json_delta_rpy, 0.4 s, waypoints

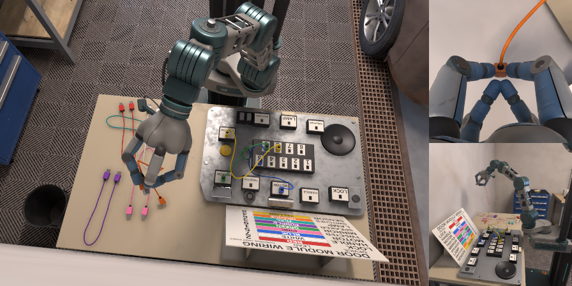R 685 -143 461, 72 -29 -63, 14 95 -28, 12, tips 0 -22 156, 22 0 156, 0 9 150, -10 0 150. Base. Camera 830 6 1074, -38 -3 -93, -11 99 1

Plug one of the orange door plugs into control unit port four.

{"arm": {"position": {"x": -148.9, "y": -36.0, "z": 14.1}, "rotation": {"roll": -3.4, "pitch": -1.8, "yaw": -16.3}, "grip": 0.00, "thumb": {"thumb_x": 0.0, "thumb_y": 16.5, "thumb_z": -8.7}, "index": {"index_x": -25.2, "index_y": 0.0, "index_z": -15.0}, "middle": {"middle_x": 0.0, "middle_y": -11.5, "middle_z": -7.7}, "ring": {"ring_x": 11.0, "ring_y": 0.0, "ring_z": -7.0}}, "base": {"forward": 0.1, "left": 0.0, "turn_left": 0.0}}
